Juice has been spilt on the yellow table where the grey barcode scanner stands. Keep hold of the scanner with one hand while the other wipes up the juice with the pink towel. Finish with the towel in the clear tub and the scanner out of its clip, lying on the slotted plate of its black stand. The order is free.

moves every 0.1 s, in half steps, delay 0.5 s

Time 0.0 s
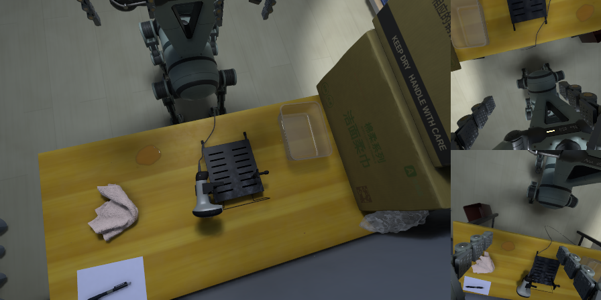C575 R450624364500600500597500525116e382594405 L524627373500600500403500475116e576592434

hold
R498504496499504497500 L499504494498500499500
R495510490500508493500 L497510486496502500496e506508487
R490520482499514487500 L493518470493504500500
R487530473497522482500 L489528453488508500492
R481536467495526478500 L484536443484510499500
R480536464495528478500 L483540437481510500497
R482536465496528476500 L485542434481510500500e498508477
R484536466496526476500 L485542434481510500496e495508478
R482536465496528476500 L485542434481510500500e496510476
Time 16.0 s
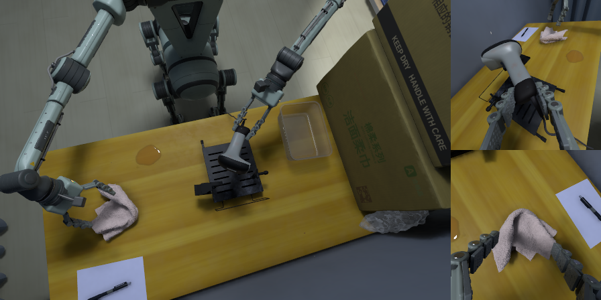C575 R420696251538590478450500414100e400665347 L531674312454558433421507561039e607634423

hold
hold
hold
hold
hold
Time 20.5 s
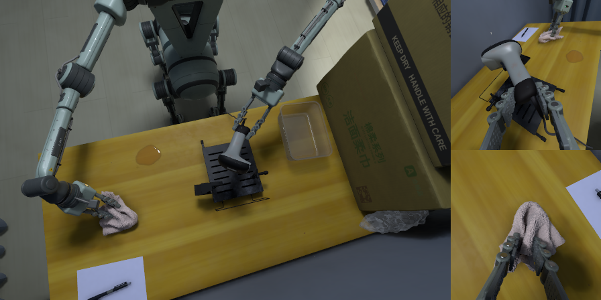C575 R423710250539589478450500414024e400672347 L532674312454558433421507561039e607634423

R502498508
R508480521503502507500e483518508
R515464536505500508500e480514509
R524456548506500509500
R533468568510500514500
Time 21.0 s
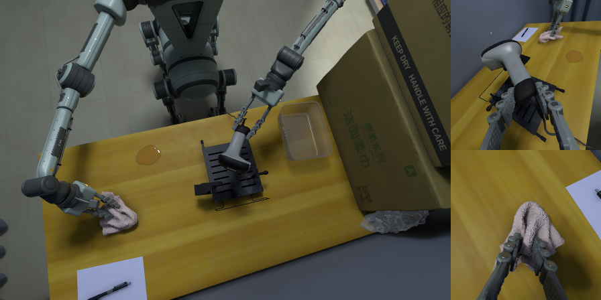C575 R423710250539590478450500413023e400672347 L532674312454558433421507561039e607634423

R541486585515500521500
R545494593517500522500
R545500593516500520500e480498509
R542512586510498514500e467490515
R539526577507498507500e467502519
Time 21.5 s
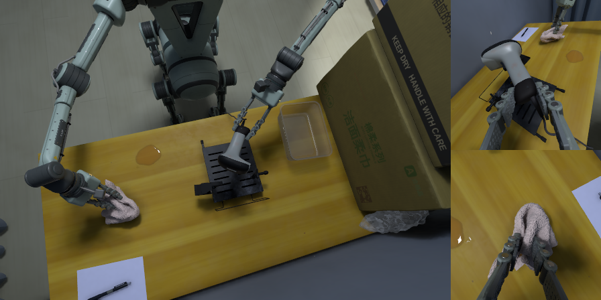C575 R430702264528594482449499414023e393677350 L531674312454558433421507561039e607634423

R535532572
R532532565
R529526559
R523520553
R516512553
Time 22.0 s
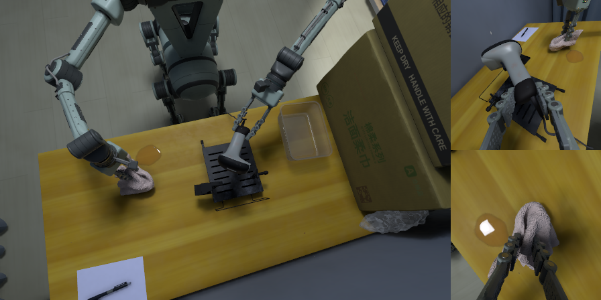C575 R440704285515598490450498414022e386678355 L531674312454558433421507561039e607634423

R503506547
R485502524
R469502497503500499500
R470502472
R485502457
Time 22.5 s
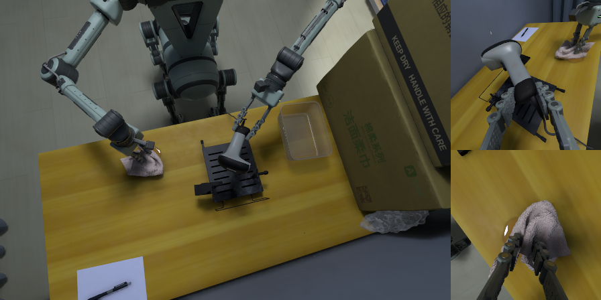C575 R447711303515598490450499414022e380683360 L531674312454558433421507561039e607634423

R513502461
R533502474
R536502495
R530502512
R518502513
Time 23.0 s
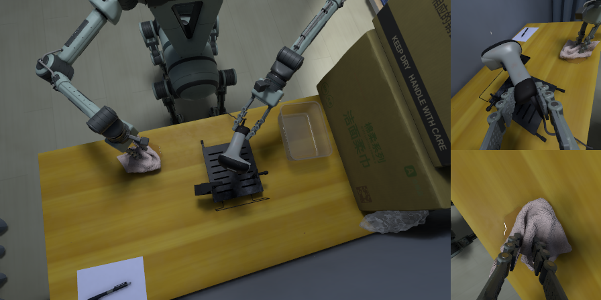C575 R442711299515598492450501413022e378683361 L531674312454558433421507561039e607634423

hold
hold
hold
hold
R502504504
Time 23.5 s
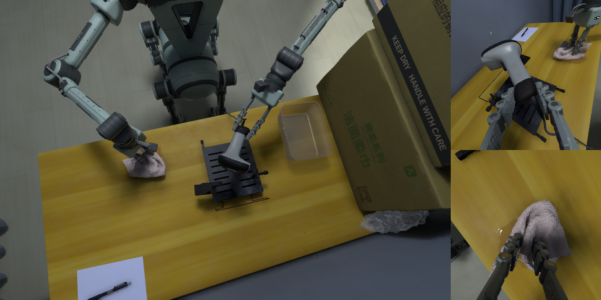C575 R449711298515598491450499414022e383683357 L531674312454558433421507561039e607634423

R508508510
R517510518
R527508524
R526508538
R515510552
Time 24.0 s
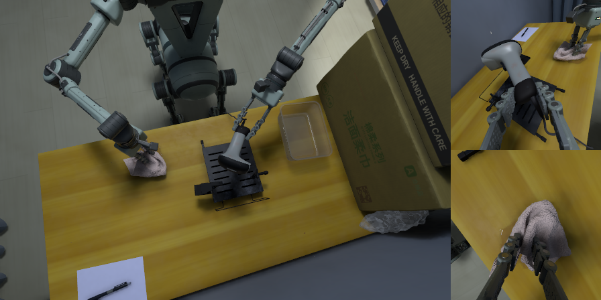C575 R450711298515598491450500414022e383683357 L531674312454558433421507561039e607634423

R496510559
R475510558
R458512544
R445512527
R437512505
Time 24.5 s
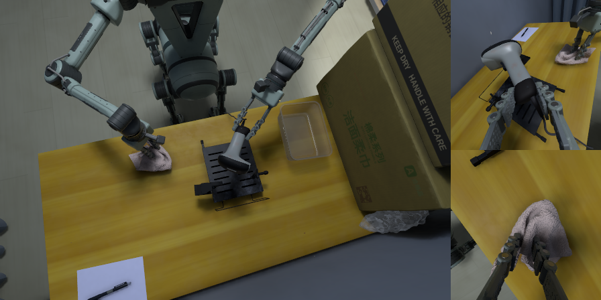C575 R454712306515598490450499414022e382684359 L531674312454558433421507561039e607634423

R436510488
R440512471
R446512459
R458510447
R469512440
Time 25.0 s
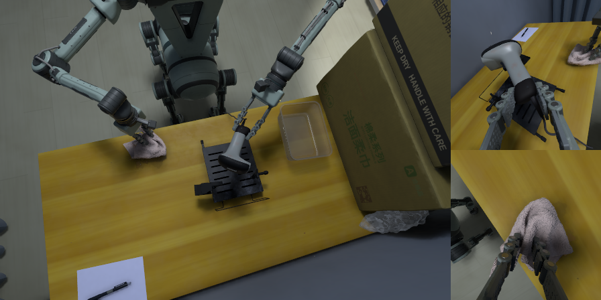C575 R444712315516598490450500413022e370684367 L532674312454558433421507561039e607634423

R486512437
R501512434
R518512438
R531512444
R542512453
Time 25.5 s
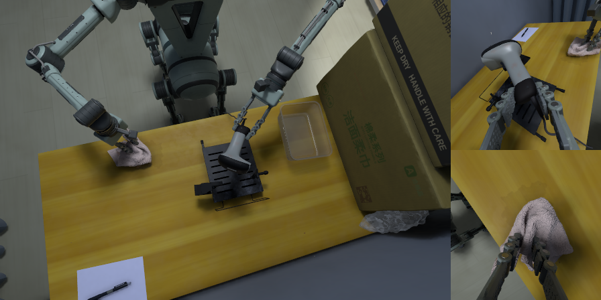C575 R433712304516598492450501413022e369682368 L531674312454558433421507561039e607634423

R552512462
R562510477
R566510492
R564512507 L501500498
R562512522
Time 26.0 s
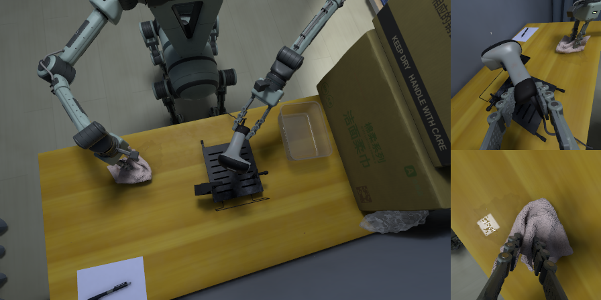C575 R438712289515599492450500414022e381682358 L531674312454558433421507561039e607634423

R556512535
R545512548
R532514558
R519514564
R503512563
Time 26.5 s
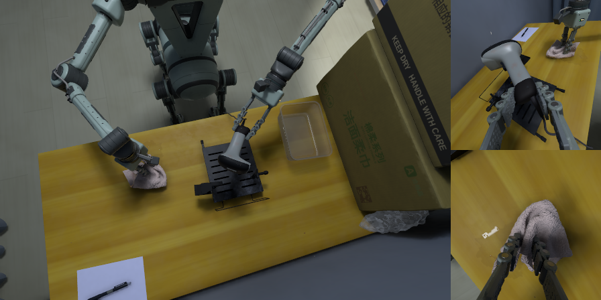C575 R455712289515598490449499414022e391682353 L531674312454558433421507561039e607634423

R488512564
R471512560
R460512553
R450512542
R440512528
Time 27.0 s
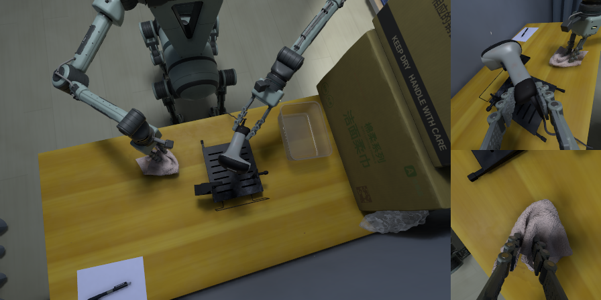C575 R460712304516598489450498414022e387685355 L532674312454558433421507561039e607634423

R435512513
R432510499
R435512483
R443512466
R455510452
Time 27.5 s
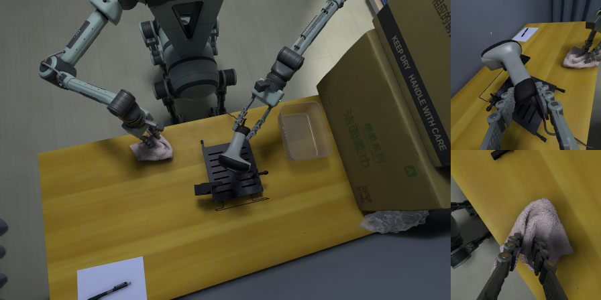C575 R450712314517598490450499413022e374685364 L532674312454558433421507561039e607634423

R465512443
R482512439
R499510435
R517510440
R533510445
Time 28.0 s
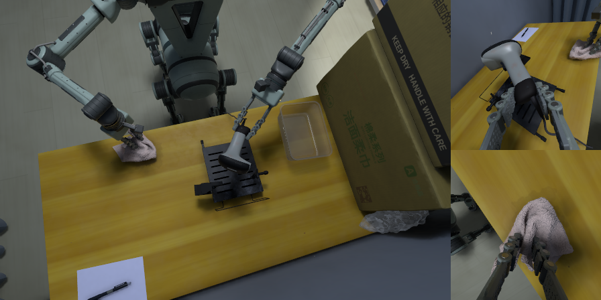C575 R436712309516598491450501413022e368683369 L532674312454558433421507561039e607634423

R546510458
R558510473
R562510492
R562512511
R555512530
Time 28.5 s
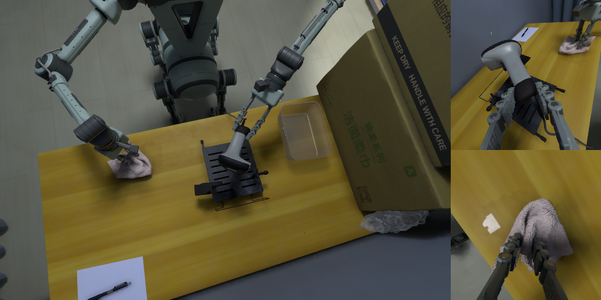C575 R438712292515599492450500414022e378683360 L531674312454558433421507561039e607634423

R542512546
R524512555
R502512560
R477512554
R455512540
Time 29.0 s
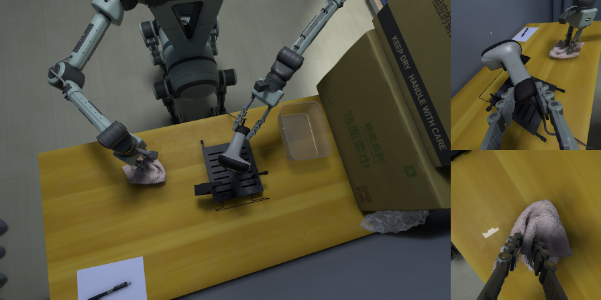C575 R452712293514598490450499414022e387683355 L531674312454558433421507561039e607634423

R445512515
R444512488
R461512464
R487512449
R512508444
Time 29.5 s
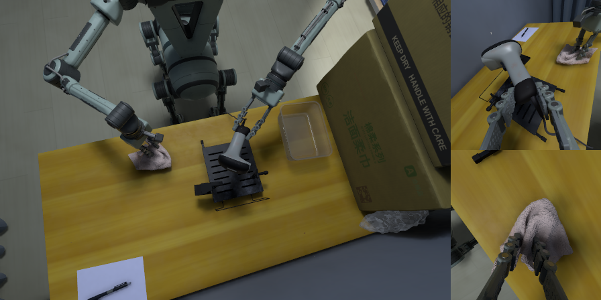C575 R450712306516598489450499413022e378685361 L532674312454558433421507561039e607634423

R526502443
R536480447
R539450454
R540426459
R540418464
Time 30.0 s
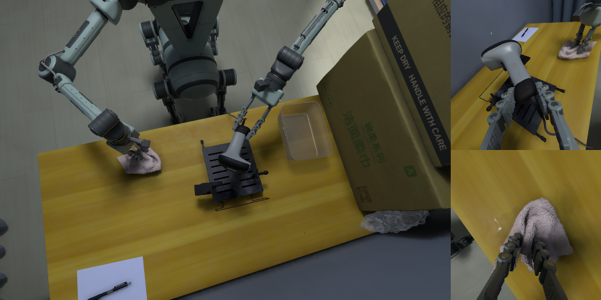C575 R444712298515599492450501413022e380683359 L531674312454558433421507561039e607634423

R541422462
R541424455
R540428447
R540432440
R536442440
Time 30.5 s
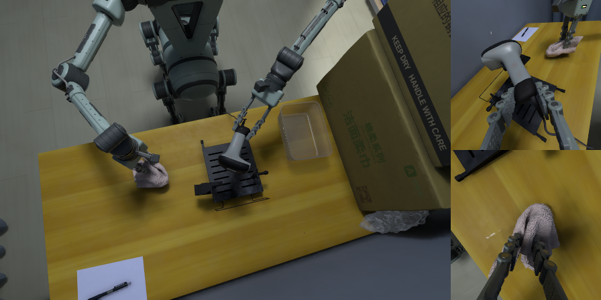C575 R455698285515599492450501413022e396675349 L532674312454558433421507561039e607634423

R532452447
R521468463
R510486485
hold
hold
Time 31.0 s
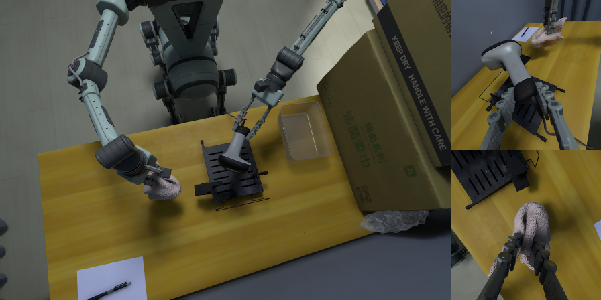C575 R466679271515599493450501413022e421655343 L532674311454558433421507561039e607634423

hold
hold
hold
hold
hold
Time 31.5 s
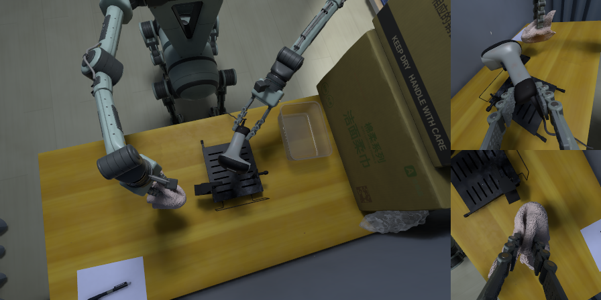C575 R469675266515598491450500413022e430648344 L531674311454558433421507561039e607634423

L500504500
R500500500 L498528499
L498554499
L497572498e502518489
L499578497e500518486
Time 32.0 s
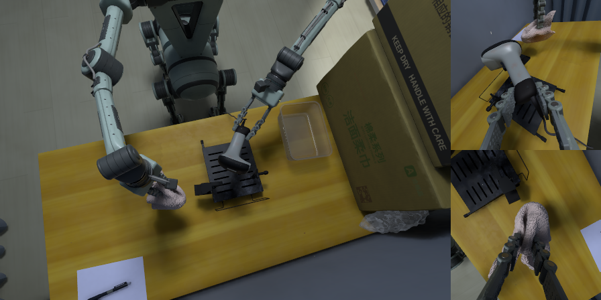C575 R469675266515598491450500413022e430648344 L532674311454558433421507561039e607634423

L498578496e497520482
L497576498e496518481
L497570498e494516480
L498558496e499526483
L498542496e501532487
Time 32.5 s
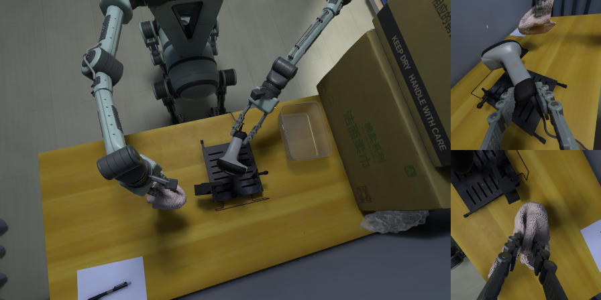C575 R469675266515598491450500413022e430648344 L531689311454558433421507561039e607638420

L498530496e503528492
L498520496
L501518498
L501514498
L500510500
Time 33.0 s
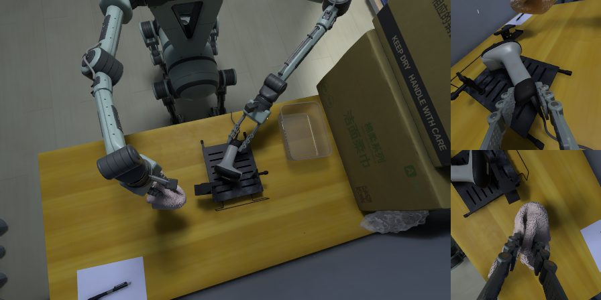C575 R469675266515598491450500413022e430648344 L530708310454558433421507561039e607645416

L500506500
hold
hold
hold
L499502502
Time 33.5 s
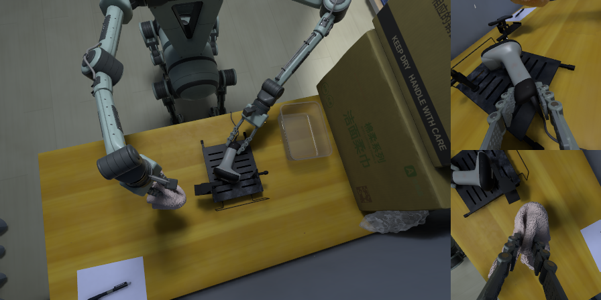C575 R469675266515598491450500413022e430648344 L530711309454557432421508561039e607648414

hold
hold
hold
L500502500
hold
